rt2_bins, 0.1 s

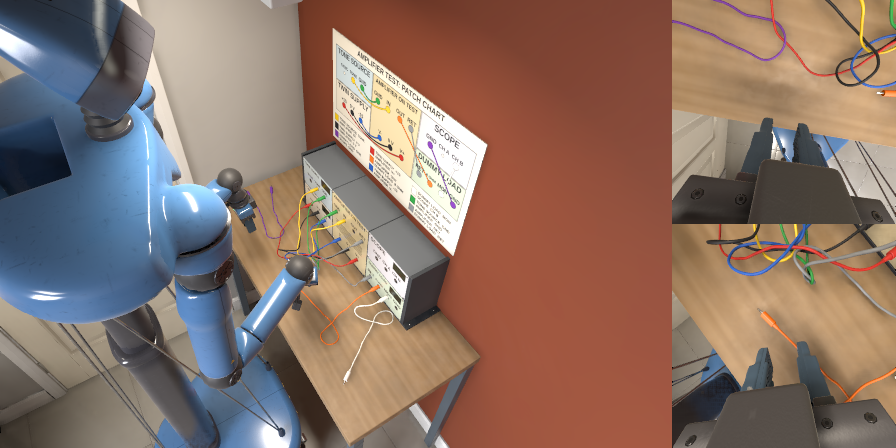R 366 -10 111, 20 39 -90, 89 -45 0, 30. L 311 262 152, 14 0 -99, 1 -100 0, 26. Base. Camera 22 -781 1318, 35 57 -74, 85 -52 0

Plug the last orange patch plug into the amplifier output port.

0 128 137 127 127 130 152 174 128 128 128 128 128 128 185 128 128 128
